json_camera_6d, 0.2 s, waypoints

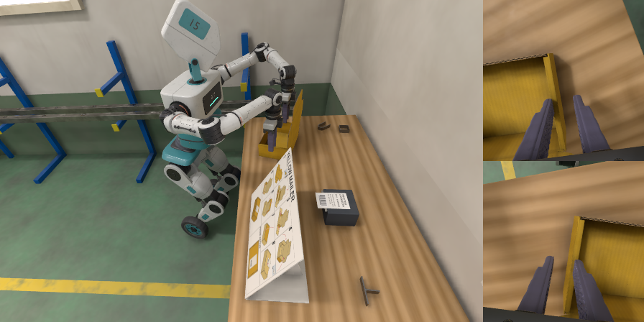R 147 -69 1189, 7 75 66, 37 -63 68, 30. L 243 -232 1367, 6 76 65, 37 -62 69, 30. Base. Camera 820, -7 -75 -65
{"right": {"position": [0.147, -0.069, 1.189], "rotation": [-0.927, -0.199, 0.318, 0.369, -0.635, 0.679], "gripper": 0.030}, "left": {"position": [0.243, -0.232, 1.367], "rotation": [-0.927, -0.198, 0.319, 0.370, -0.620, 0.691], "gripper": 0.030}, "base": [0.000, 0.000, 0.000]}

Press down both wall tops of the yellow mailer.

{"right": {"position": [0.147, -0.059, 1.198], "rotation": [-0.927, -0.199, 0.319, 0.370, -0.631, 0.682], "gripper": 0.030}, "left": {"position": [0.243, -0.223, 1.376], "rotation": [-0.928, -0.195, 0.317, 0.367, -0.626, 0.688], "gripper": 0.030}, "base": [0.000, 0.000, 0.000]}
